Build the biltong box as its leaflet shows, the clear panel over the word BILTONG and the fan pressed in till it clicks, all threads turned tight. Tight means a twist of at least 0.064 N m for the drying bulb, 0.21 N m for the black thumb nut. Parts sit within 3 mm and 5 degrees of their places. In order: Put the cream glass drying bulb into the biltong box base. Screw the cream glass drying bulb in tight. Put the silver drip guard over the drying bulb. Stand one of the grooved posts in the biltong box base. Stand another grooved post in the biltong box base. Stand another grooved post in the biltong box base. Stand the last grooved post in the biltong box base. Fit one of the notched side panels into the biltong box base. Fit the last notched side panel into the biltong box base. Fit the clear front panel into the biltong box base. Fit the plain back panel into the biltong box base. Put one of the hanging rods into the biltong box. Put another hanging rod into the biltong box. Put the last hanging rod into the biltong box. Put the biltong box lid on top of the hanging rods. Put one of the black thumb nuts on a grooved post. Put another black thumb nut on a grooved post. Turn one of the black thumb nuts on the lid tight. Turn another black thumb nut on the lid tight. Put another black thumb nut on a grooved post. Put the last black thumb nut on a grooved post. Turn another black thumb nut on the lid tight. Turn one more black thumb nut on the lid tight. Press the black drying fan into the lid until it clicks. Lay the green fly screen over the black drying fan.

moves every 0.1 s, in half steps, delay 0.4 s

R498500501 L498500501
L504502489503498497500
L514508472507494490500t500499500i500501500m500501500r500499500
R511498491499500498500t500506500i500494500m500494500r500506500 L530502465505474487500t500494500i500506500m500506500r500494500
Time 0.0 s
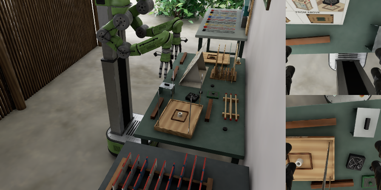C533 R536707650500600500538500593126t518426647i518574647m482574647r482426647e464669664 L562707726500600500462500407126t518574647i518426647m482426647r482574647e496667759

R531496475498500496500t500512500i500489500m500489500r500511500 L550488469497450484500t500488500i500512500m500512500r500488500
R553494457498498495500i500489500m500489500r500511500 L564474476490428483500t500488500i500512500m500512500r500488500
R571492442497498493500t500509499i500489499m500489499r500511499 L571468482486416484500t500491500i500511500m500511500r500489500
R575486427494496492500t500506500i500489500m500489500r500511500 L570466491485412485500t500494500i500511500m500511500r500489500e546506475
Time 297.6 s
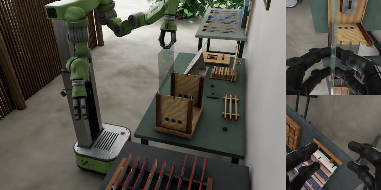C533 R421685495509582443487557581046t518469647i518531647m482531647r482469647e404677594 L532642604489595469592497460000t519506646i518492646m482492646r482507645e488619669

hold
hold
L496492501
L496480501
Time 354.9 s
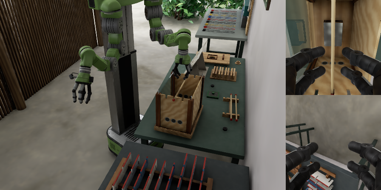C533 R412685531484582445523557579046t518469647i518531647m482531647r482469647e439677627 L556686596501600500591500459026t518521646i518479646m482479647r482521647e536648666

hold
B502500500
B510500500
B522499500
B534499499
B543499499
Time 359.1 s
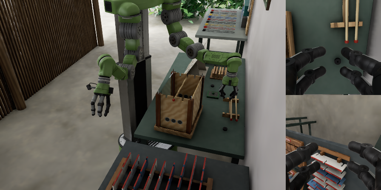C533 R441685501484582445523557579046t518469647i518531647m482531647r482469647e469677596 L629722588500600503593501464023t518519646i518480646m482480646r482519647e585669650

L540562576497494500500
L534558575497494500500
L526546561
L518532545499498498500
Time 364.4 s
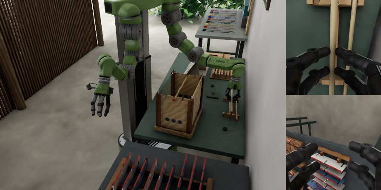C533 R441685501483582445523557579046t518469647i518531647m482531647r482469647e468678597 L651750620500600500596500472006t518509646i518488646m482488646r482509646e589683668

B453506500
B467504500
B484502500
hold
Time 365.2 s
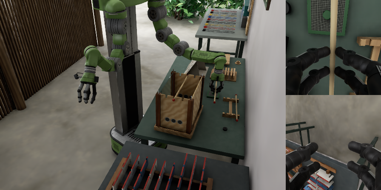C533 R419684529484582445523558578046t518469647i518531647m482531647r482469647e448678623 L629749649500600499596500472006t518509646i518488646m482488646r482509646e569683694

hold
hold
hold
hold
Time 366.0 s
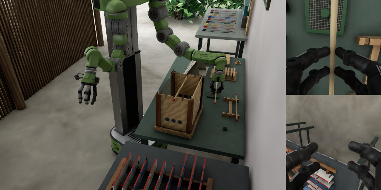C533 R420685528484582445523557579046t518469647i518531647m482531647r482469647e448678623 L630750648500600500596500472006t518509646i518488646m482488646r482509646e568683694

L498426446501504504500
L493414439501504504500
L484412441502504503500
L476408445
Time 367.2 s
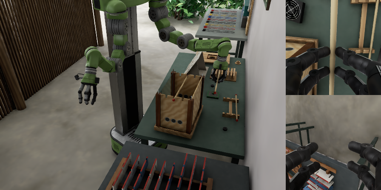C533 R420685528484582445523557579046t518469647i518531647m482531647r482469647e448678623 L620709621497600503594504466006t518509646i518488646m482488646r482509646e572661677

L424438456500502500500
L417450456499502498500i500505498m500505498r500497499
L411464456499504498500
L408480456
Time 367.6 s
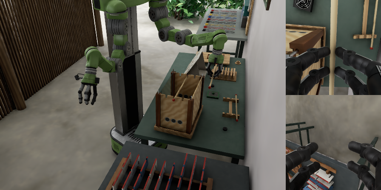C533 R420685528484582445523557579046t518469647i518531647m482531647r482469647e448678623 L608693610498600503593503464006t518509646i518488646m482488646r482509646e567651671

L405496455499502498500
L406518460499502498500
L414532463497502500500
L435544473
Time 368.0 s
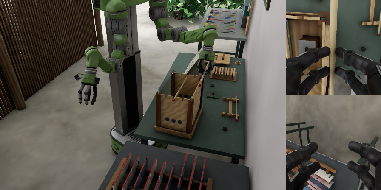C533 R420685528484582445523557579046t518469647i518531647m482531647r482469647e448678623 L590684601500600503593501463006t518509646i518488646m482488646r482510647e558644666

L456546484
L477546493498502501500
L489540499
L497524502
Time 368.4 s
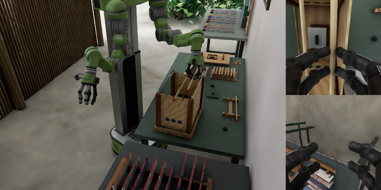C533 R420685528484582445523557579046t518469647i518531647m482531647r482469647e448678623 L572688592501600502592500462006t518509646i518488646m482488646r482510647e549647661

hold
hold
hold
L499508506497500500500
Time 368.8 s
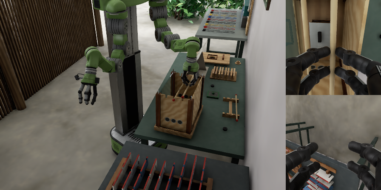C533 R420685528484582445523557579046t518469647i518531647m482531647r482469647e448678623 L567698590500600502592501461006t518509646i518488646m482488646r482510647e546654660

L498520507
L501526507
L501524504
L500522503
L498522504
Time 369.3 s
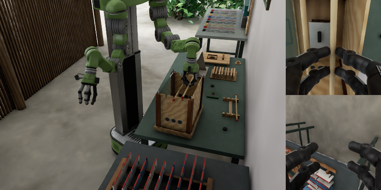C533 R420685528484582445523557579046t518469647i518531647m482531647r482469647e448678623 L567698590500600501592500461006t518509646i518488646m482488646r482510647e546656661

L500512503
hold
hold
hold
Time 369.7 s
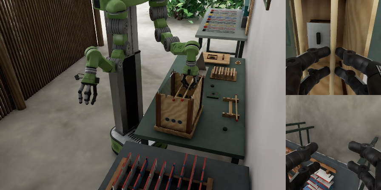C533 R420685528484582445523557579046t518469647i518531647m482531647r482469647e448678623 L568703590500600501592500461006t518510646i518488646m482488646r482510647e546660662

Lt500498499i500503499m500502499r500498499
Lt500499500i500500501m500501500r500499500
Lt500501500i500499500m500499500r500501500
Lt500502500i500498500m500498500r500502500
Lt500503500i500498499m500498500r500503500
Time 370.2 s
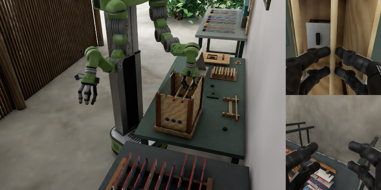C533 R420685528484582445523557579046t518469647i518531647m482531647r482469647e448678623 L567706590500600500592500461006t518510646i518488646m482488646r482510647e546661662

Lt500503500i500497500m500497500r500503500
Lt500509500i500492500m500492500r500510500
Li500494500m500493500
Lm500496500r500507500
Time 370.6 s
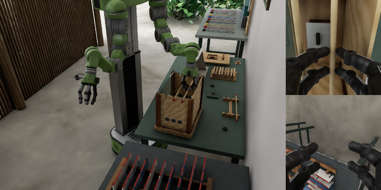C533 R420685528484582445523557579046t518469647i518531647m482531647r482469647e448678623 L567706590500600500592500461009t518511646i518486647m482486646r482511647e546661662

Li500498500
hold
hold
L500476503
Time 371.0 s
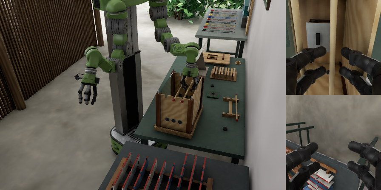C533 R420685528484582445523557579046t518469647i518531647m482531647r482469647e448678623 L567706590500600500592500461023t518520646i518480646m482480646r482519647e546661662

L500452503
L500428503m500499500
L499418506
L501424504
L500444503500500500500
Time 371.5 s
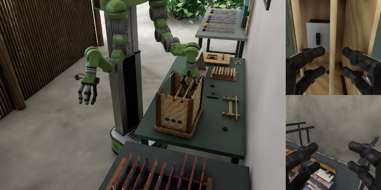C533 R420685528484582445523557579046t518469647i518531647m482531647r482469647e448678623 L567704590500600501592500461026t518521646i518479646m482480646r482521647e546660662

L500470503
Re500502497 Le498474501
hold
hold
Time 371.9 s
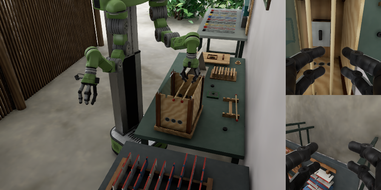C533 R420685528484582445523557579046t518469647i518531647m482531647r482469647e448678623 L568689590501600500592499461026t518521646i518479646m482479646r482521647e546651661

hold
B499500500
B491496500
B478490500
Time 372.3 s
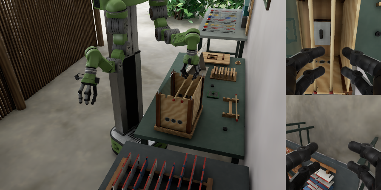C533 R420685528484582445523557579046t518469647i518531647m482531647r482469647e448678623 L568686590501600500592499461026t518521646i518479646m482479646r482521647e546645661

B467484500
B466484500
B474488500
B489495500
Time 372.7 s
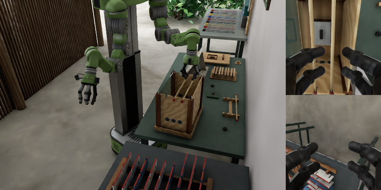C533 R420685528483582445523557579046t518469647i518531647m482531647r482469647e447678623 L567686590500600500592500461026t518521646i518479646m482479646r482521647e545646662

B506503500
B522510500
B534516501
B542520501
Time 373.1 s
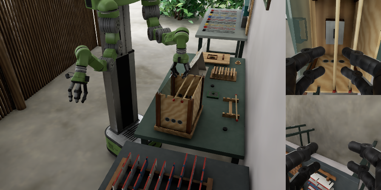C533 R404685534484582445523557579046t518469647i518531647m482531647r482469647e434678628 L551685596501600500592499461026t518521646i518479646m482479646r482521647e532646666

B547522501
B546522501
B541520502
B533516501
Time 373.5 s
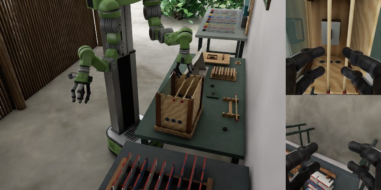C533 R413685530484582445523557579046t518469647i518531647m482531647r482469647e441678625 L561686593501600500592500461026t518521646i518479646m482479646r482521647e539646664

B523510501
B510505500
hold
hold
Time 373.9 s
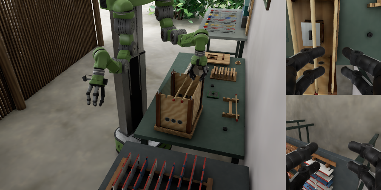C533 R434685523484582445522557579046t518469647i518531647m482531647r482469647e460678619 L581686586500600500592500461026t518521646i518479646m482479646r482521647e558646658

L495494507
hold
hold
hold
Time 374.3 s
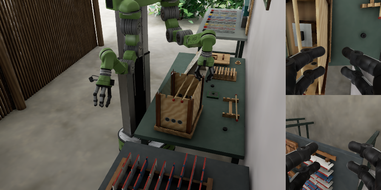C533 R440685521484582445522557579046t518469647i518531647m482531647r482469647e466678617 L587686584500600500592500461026t518521646i518479646m482479646r482521647e564646656

hold
hold
hold
R498498504e498510491 L518512506500500497500t500499500i500502500m500502500r500497499
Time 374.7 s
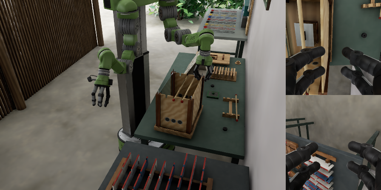C533 R439685522484582445523557579046t518469647i518531647m482531647r482469647e466678617 L586685585501600500592499461026t518521646i518479646m482479646r482521647e564646656

Re498510491 L543530509501500494500t500497499i500505499m500505499r500494498e515516503
L567550514500498490500t500499500i500501500m500501500r500498500e520524509
Re500496497 L581558515499498488500t500497499i500504499m500504499r500495499e524534511
L586570521499498488500t500501501i500499501m500499501r500502501
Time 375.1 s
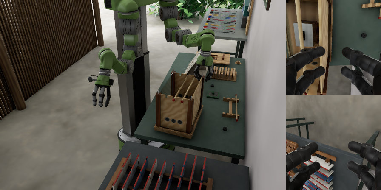C533 R440685521484582445522557579046t518469647i518531647m482531647r482469647e466678617 L586686585501600500592500461026t518521646i518479646m482479646r482521647e564646656

L585568524497498487500
L582568527496498485500
L582570530496498485500i500499500
L583570531496498485500
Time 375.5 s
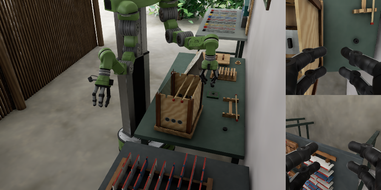C533 R440685521484582445522557579046t518469647i518531647m482531647r482469647e466679616 L596693586505600501592495462021t518519646i518482646m482481646r482517646e568650657

L584574536494498487500
L581574541494498487500
L577572543493498485500
L574572546493498485500
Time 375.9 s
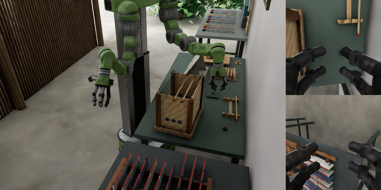C533 R439685522484582445522557579046t518469647i518531647m482531647r482469647e466679616 L616709591515599499592486463023t518520647i518481647m482481647r482519646e574660660

L572574550492498486500
L571574554492496486500
L567574556490496485500
L563572560490496485500
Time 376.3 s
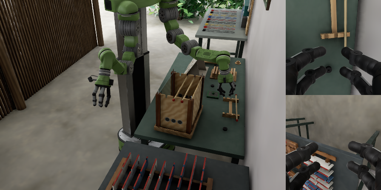C533 R440685521484582445522557579046t518469647i518531647m482531647r482469647e466679616 L633724598523597497591477465023t518520647i518481647m482481647r482519647e578669666

L556570561489496486500
L544554552490496487500
L531540539493498491500
L517520522
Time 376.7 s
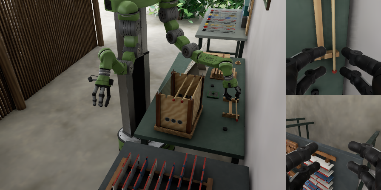C533 R439685521484582445522557579046t518469647i518531647m482531647r482469647e466679616 L648739608532594493589467469023t518520647i518481647m482481647r482519647e581678674

hold
hold
hold
L501514502
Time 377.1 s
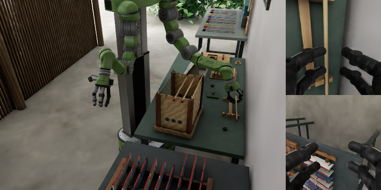C533 R440685522484582445522557579046t518469647i518531647m482531647r482469647e466679616 L658751617540591488587458473023t518520647i518481647m482481647r482519647e581685681

L503532500500498500500
L504544502
L504542499
L501540502
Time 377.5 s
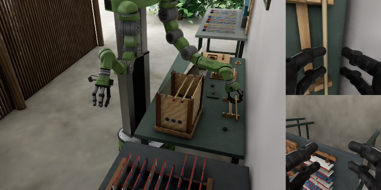C533 R439685521484582445522557579046t518469647i518531647m482531647r482469647e466679616 L658752618540591487587458473023t518520647i518481647m482481647r482519647e580686682

L500532503
L498520504
hold
hold
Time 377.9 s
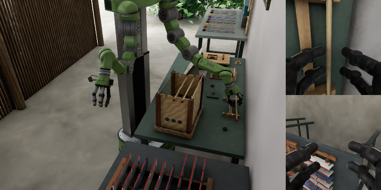C533 R440685521484582445522557579046t518469647i518531647m482531647r482469647e466679616 L659760618540591488587458474023t518520647i518481647m482481647r482519647e582685680

hold
Lt500497500i500503500m500503500r500497500
Lt500494500i500505500m500506500r500495500
Li500505500
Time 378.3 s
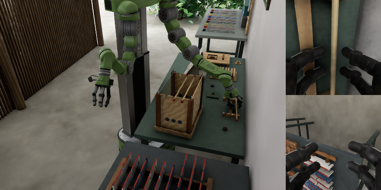C533 R439685521484582445522557579046t518469647i518531647m482531647r482469647e466679616 L659765618540591488587458474023t518520647i518481647m482481647r482519647e583685679

Lt500494500i500505500m500506500r500495500
Lt500494500i500505500m500506500r500495500
Lt500494500i500505500m500506500r500495500
Lt500494500i500505500m500506500r500495500
Lt500500499i500501500m500501499r500498500
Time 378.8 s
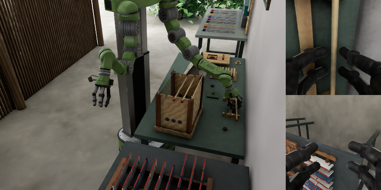C533 R439685521484582445522557579046t518469647i518531647m482531647r482469647e466679616 L659765618541591488587458474015t518515647i518484647m482485647r482515647e583685679

Lt500495498i500506498m500507497r500495498
Lt500495497i500506497
hold
hold
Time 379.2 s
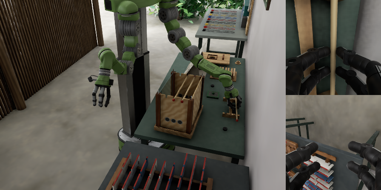C533 R439685521484582445522557579046t518469647i518531647m482531647r482469647e466679616 L659765618541591488587458474006t518510648i518488647m482489648r482511647e583685679

L500480503
L500462503
L501448502
L500446503
L501446502
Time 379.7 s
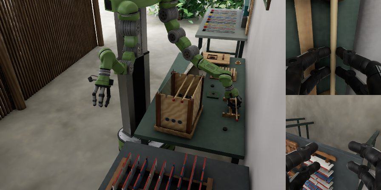C533 R440685521484582445522557579046t518469647i518531647m482531647r482469647e466679616 L659765618541591488587458474005t518510647i518489647m482489647r482510647e583685679

L501454502
L500472503
hold
hold
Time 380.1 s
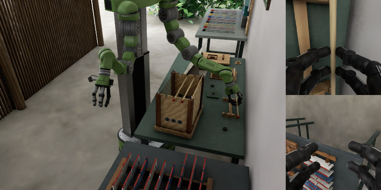C533 R439685522484582445522557579046t518469647i518531647m482531647r482469647e466679616 L659756618541591488587458474005t518510647i518489647m482489647r482511647e582685681

hold
hold
L490478497501500502500
L480454490
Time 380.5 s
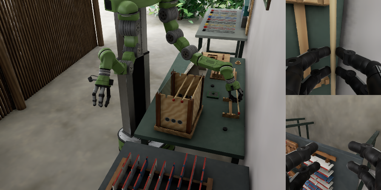C533 R439685521484582445522557579046t518469647i518531647m482531647r482469647e466679616 L659750618541591488587458474005t518510647i518489647m482489647r482511647e581685682

L466428483501502504500
L457414481502504509500
L454402478503504510500
L454400478505502509500
L453400476505502509500
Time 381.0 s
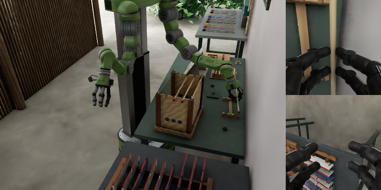C533 R440685521484582445522557579046t518469647i518531647m482531647r482469647e466679616 L658746617540591488587458474005t518510647i518489647m482490647r482511647e580685681

L453400476503502510500
L451398477503504510500
L451398477505504509500
L453400479505502509500
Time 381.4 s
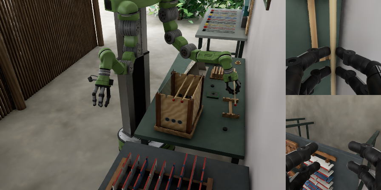C533 R439685522484582445522557579046t518469647i518531647m482531647r482469647e466679616 L649730613535593488588463471005t518510647i518489647m482490647r482511647e578680679

L453400476503502510500
L454402478503502510500t500496499r500494498
L455406479503504510500
L463424486503502508500
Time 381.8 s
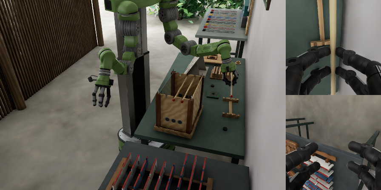C533 R439685521484582445522557579046t518469647i518531647m482531647r482469647e466679616 L638707608529595490590469469005t518510647i518489647m482490647r482511647e578671674

L474446490502502506500
L488472497
hold
hold
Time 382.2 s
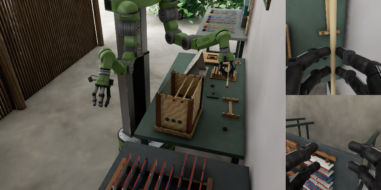C533 R439685521484582445522557579046t518469647i518531647m482531647r482469647e466679616 L629688602523597491591475467005t518510647i518489647m482490647r482511647e577658668

hold
L500498503
hold
B493497500
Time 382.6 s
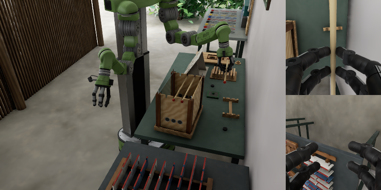C533 R439685521484582445522557579046t518469647i518531647m482531647r482469647e466679616 L625681601521598492591478465005t518510647i518489647m482490647r482511647e577652666

B481491501
L495496507 B467484501
B456479501
B448476501
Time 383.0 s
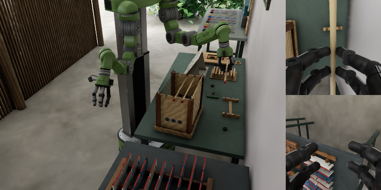C533 R439685521484582445522557579046t518469647i518531647m482531647r482469647e466679616 L625681601521598492591478465005t518510647i518489647m482490647r482511647e577652666

B443474501
B444473501
B448475501
B455479501
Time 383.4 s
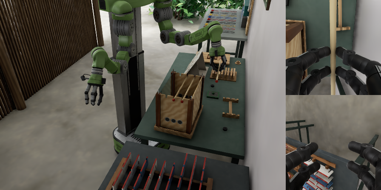C533 R426685527484582445522557579046t518469647i518531647m482531647r482469647e454679620 L611681606520598492591478466005t518510647i518489647m482490647r482511647e564652671

B466484500
B479490500
hold
hold
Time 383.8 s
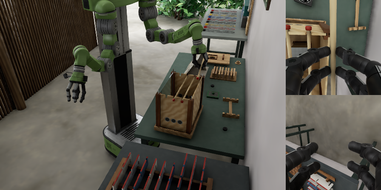C533 R401685534484582445522557579046t518469647i518531647m482531647r482469647e431679628 L587680615521598492591478466005t518510647i518489647m482490647r482511647e541652678

hold
hold
hold
hold
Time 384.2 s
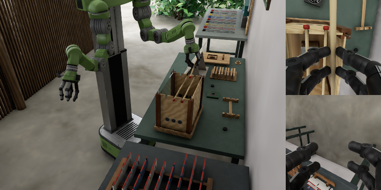C533 R393685537485582445522557579046t518469647i518531647m482531647r482469647e420679631 L579680618521597492591477466005t518510647i518489647m482490647r482511647e531652682

hold
hold
hold
hold
